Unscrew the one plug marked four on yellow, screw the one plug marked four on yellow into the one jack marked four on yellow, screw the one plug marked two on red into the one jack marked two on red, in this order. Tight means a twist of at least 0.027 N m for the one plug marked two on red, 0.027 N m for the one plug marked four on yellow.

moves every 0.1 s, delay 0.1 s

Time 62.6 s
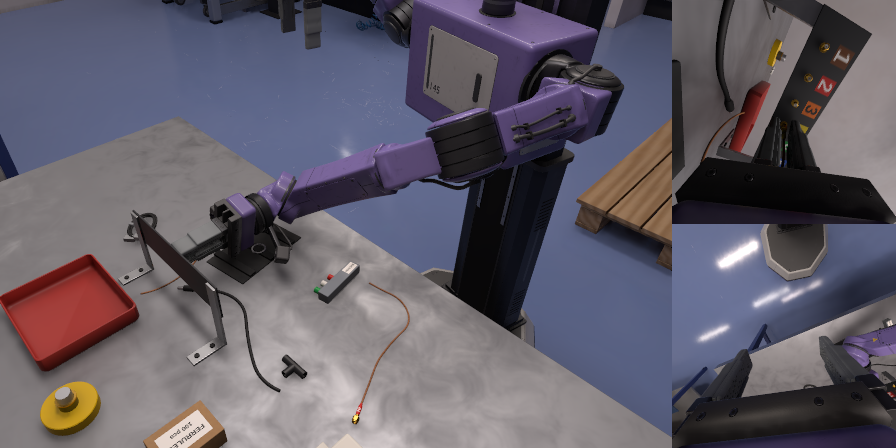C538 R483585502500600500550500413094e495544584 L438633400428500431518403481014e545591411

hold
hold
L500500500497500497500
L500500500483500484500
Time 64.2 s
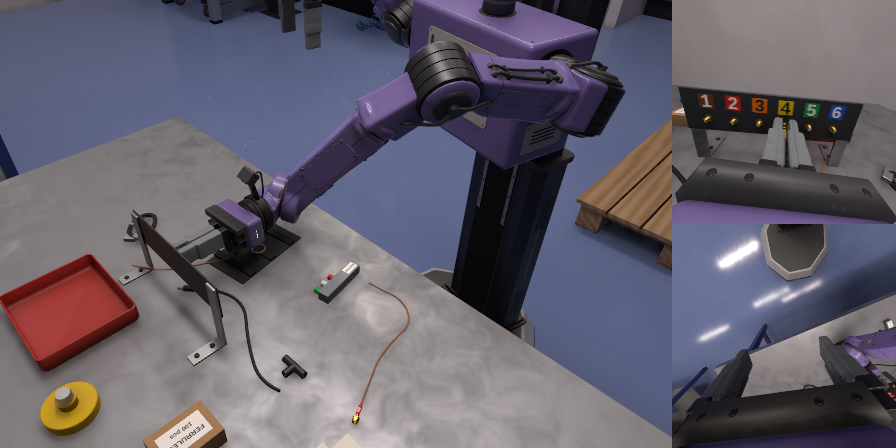C538 R483585502500600500550500413094e495544584 L439633400428500431434529569007e538574432

L500499500444501448500e498496511
L500499500444500448500e499499505
L500499500444500448500e500500500
L500500500444500448500e500500501
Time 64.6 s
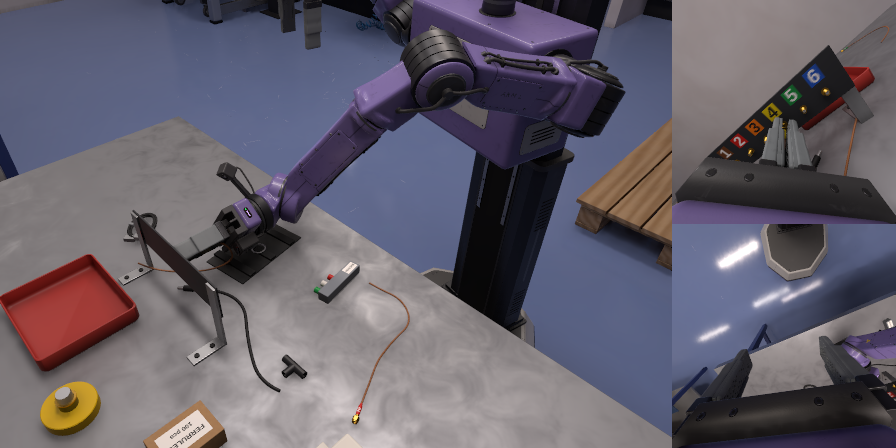C538 R483585502500600500550500413094e495544584 L439633400428500431471591531007e537573435

L500500500447501450500e500501498
L500500500461501463500
L500500500477500479500
hold
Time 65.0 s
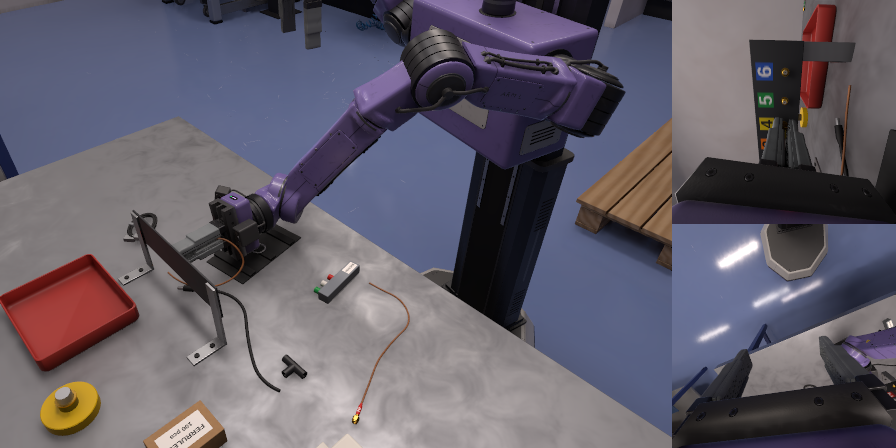C538 R483585502500600500550500413094e495544584 L439633400428500431519596480007e537573435

L500500500497500497500
hold
hold
hold
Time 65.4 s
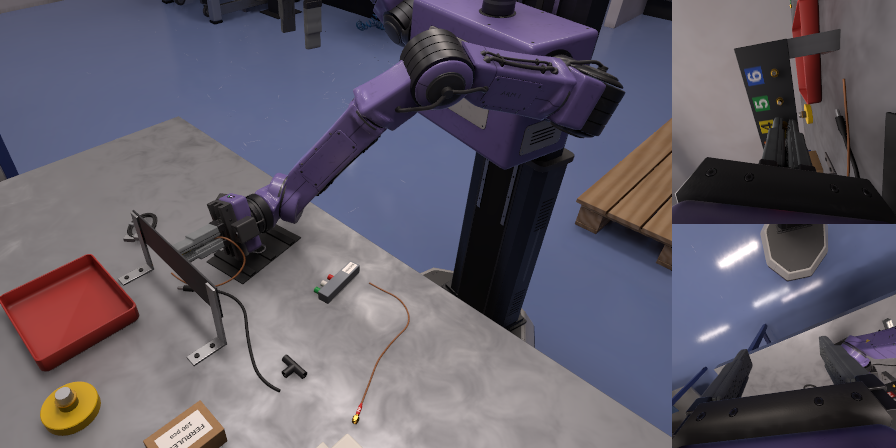C538 R483585502500600500550500413094e495544584 L439633400428500431524594475007e537573435

L500500500517500516510e502503489
L500500500534500532507
L500500500548500545500e506509474
L500499500553500550500
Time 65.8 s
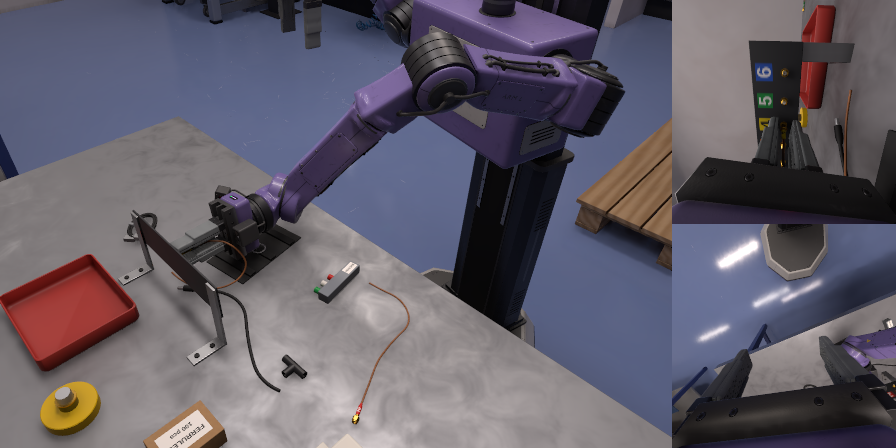C538 R483585502500600500550500413094e495544584 L438633400428500431499600501017e538574431

L500500500555500552500e508514471
L500500500556500552500
L500500499556500553500e509518472
L500499499556500553500
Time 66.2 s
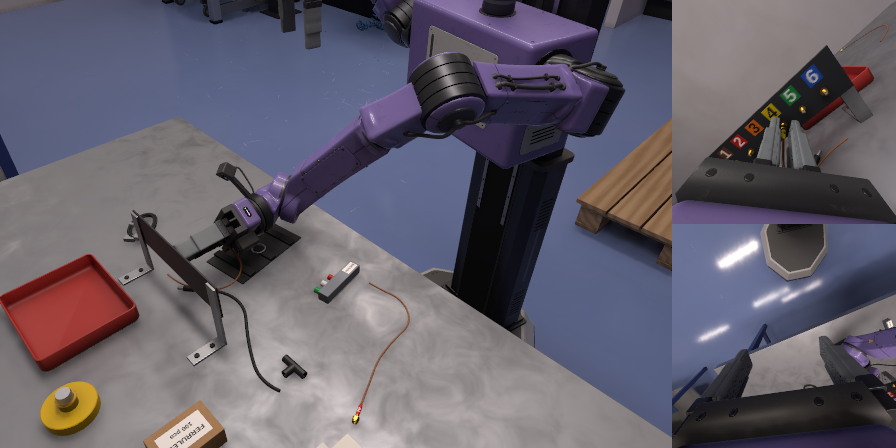C538 R483585502500600500550500413094e495544584 L438633400428500431448566554014e540579422

L500500499556500553500e509523474
L500499500556500552500
L500499500555500552500e509524478
L500499500555500552500
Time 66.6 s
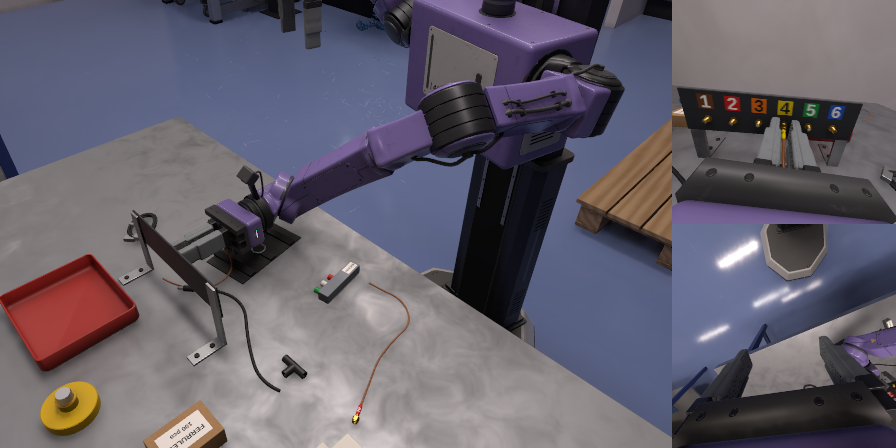C538 R483585502500600500550500413094e495544584 L438633400428501431432479571014e543585415

L500500499555500553500e507520486
L500499499556500553500e505512491
L500500500556500552500e503504496
L501500500556500552500e500502499
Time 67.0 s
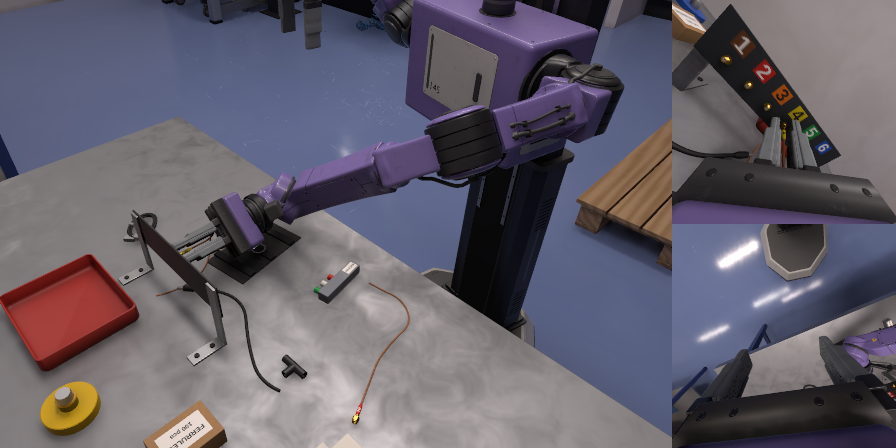C538 R483585502500600500550500413094e495544584 L438633400428500431460419542014e545590411

L501500501556500552500e501503498
L500500500553500550500e500501500
L500500500539500537500
L500500500523500521500
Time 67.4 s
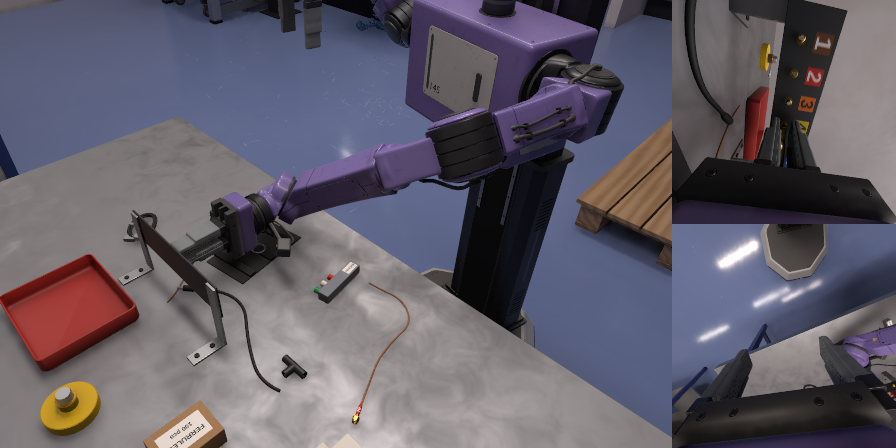C538 R483585502500600500550500413094e495544584 L438633400428500431511401489014e545591411

hold
L500499500503500502485
hold
hold
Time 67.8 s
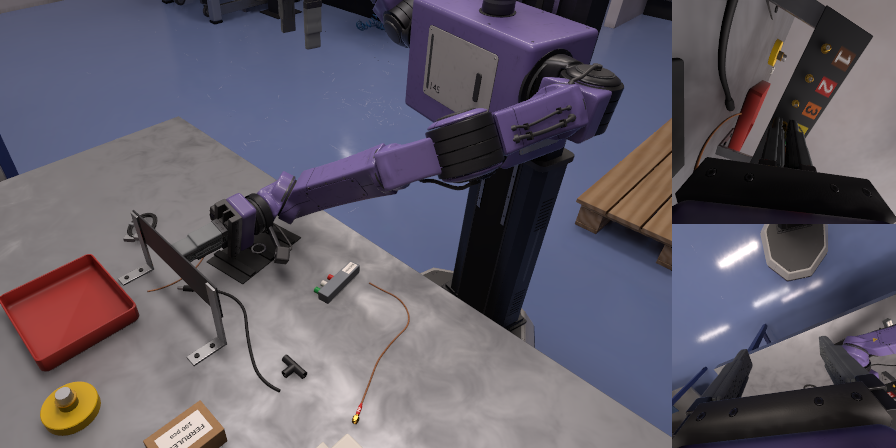C538 R483585502500600500550500413094e495544584 L438633400428500431518403481008e545591411

hold
L500500500497500498500
L500500500483500485500
L500500500466500469500
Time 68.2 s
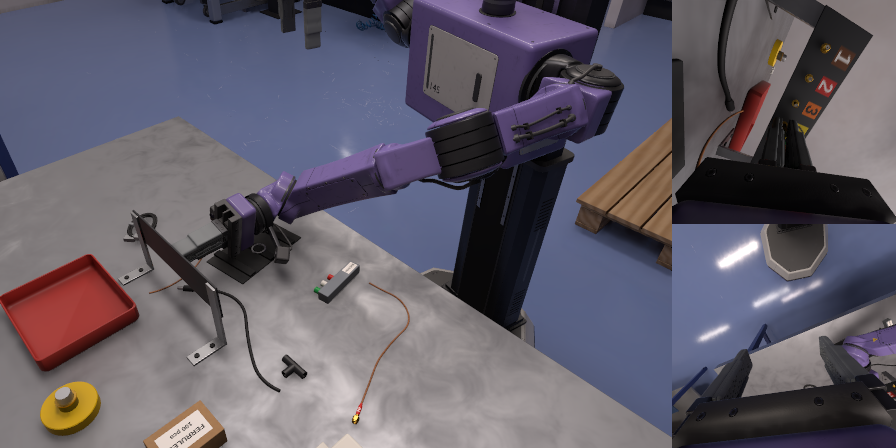C538 R483585502500600500550500413094e495544584 L438633400428500431514402485008e545590411

L500500500453500456500
L500500500447500451500e491476521
L500500500445500449500
L500500500444500448500e491481523
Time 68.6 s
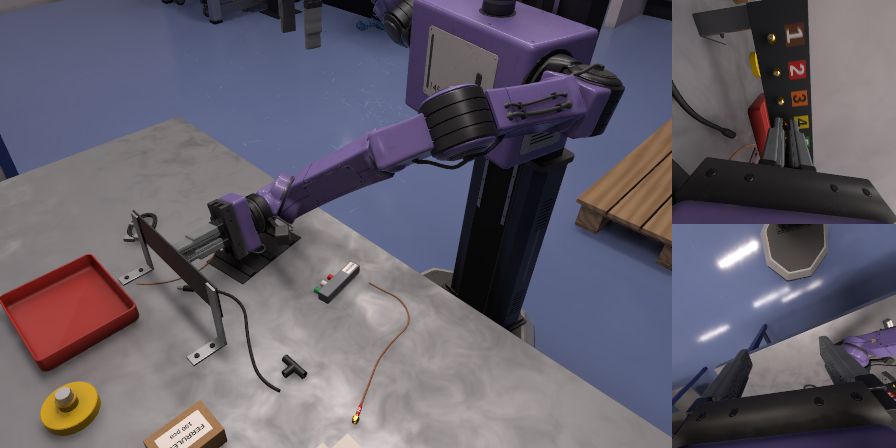C538 R483585502500600500550500413094e495544584 L438633400428500431466413536008e542583417

L500500499444500448500
L500500499444500448500e492483525
L500500499444500448500
L500500499444500448500e493486527
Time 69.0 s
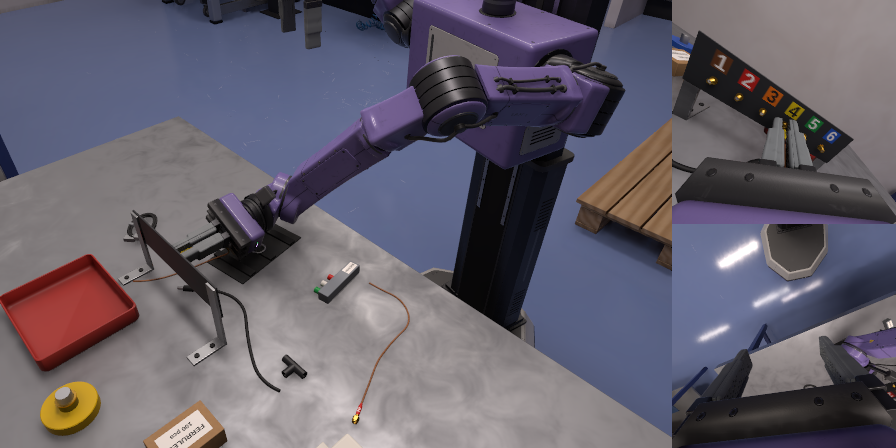C538 R483585502499600500550500413094e495544584 L438633400428500431431488572008e539577425

L500499500444500448500
L500499500444500448500e494490526
L500499500444500448500e497494516
L500499500444500448500e498497510
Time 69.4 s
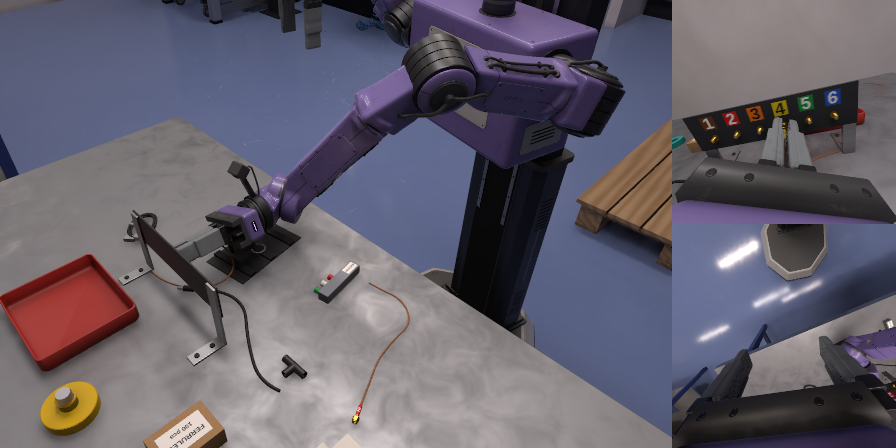C538 R483585502500600500550500413094e495544584 L438633400428500431443558559008e537574433

L500499500444500448500e499499504
L500499500444500448500e500500500
L500500500444500448500e500500501
L500500500447501450500e500500499
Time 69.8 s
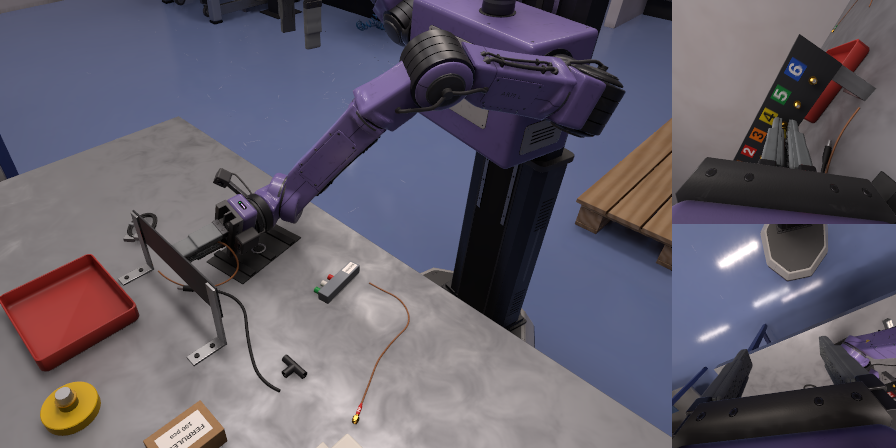C538 R483585502500600500550500413094e495544584 L439633400428500431491599509008e537573434

L500500500461500463500
hold
L500500500491500491500
hold
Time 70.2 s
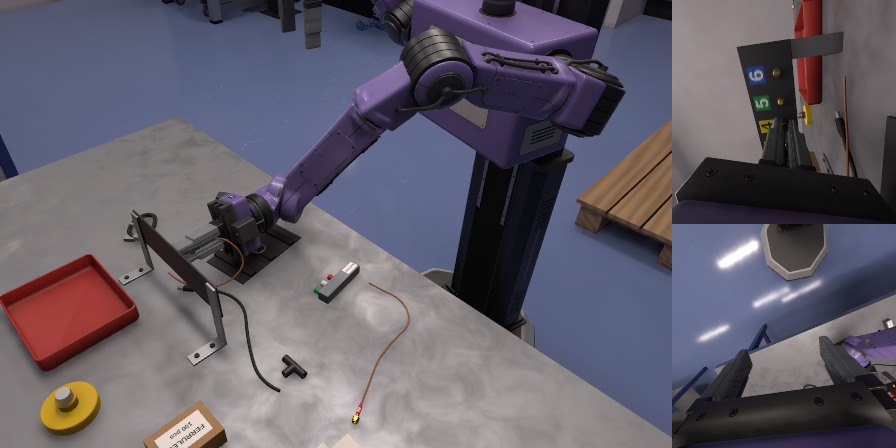C538 R483585502500600500550500413094e495544584 L439633400428500431523594476008e537573435

hold
hold
L500500500517500516510e502504489
L500500500534500532506
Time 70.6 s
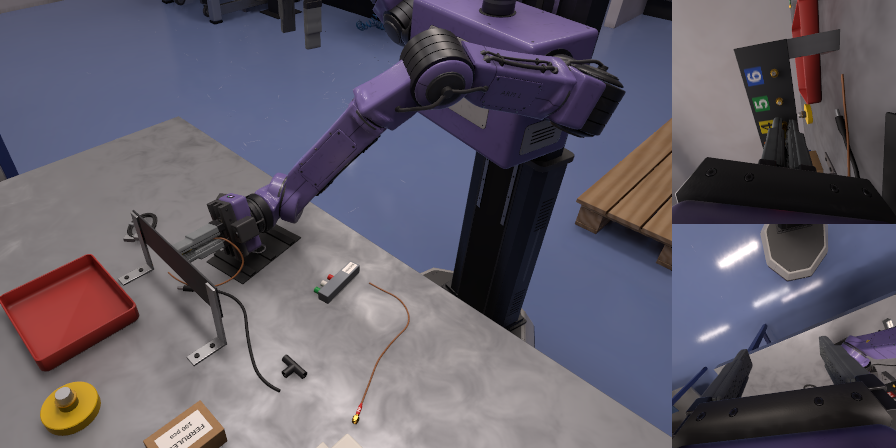C538 R483585502500600500550500413094e495544584 L438633400428500431521595478018e537573434

L500500500548500545500e506510473
L500499499553500550500
L500500499555500552500e507514472
L500500499556500552500
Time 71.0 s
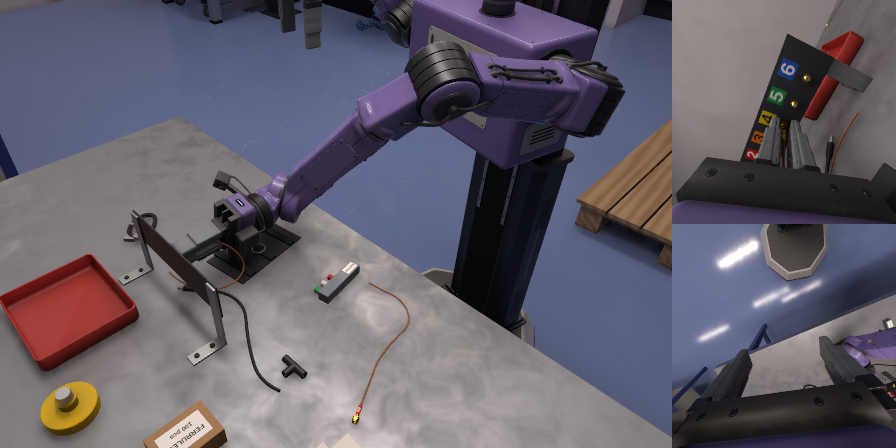C538 R483585502500600500550500413094e495544584 L438633400428500431472591530014e539576426

L500500500556500553500e508518473
L500499500556500553500
L500499500556500553500e509522474
L500499499555500552500
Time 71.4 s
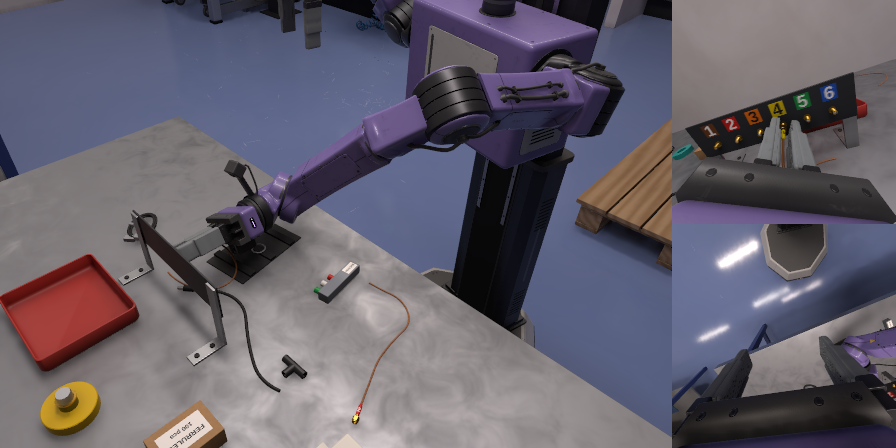C538 R483585502500600500550500413094e495544584 L438633400428500431434530569014e541582418

L500499499555500552500e510525477
L500500499555500552500
L500500499556500553500e508520485
L501499499556500553500e505511491
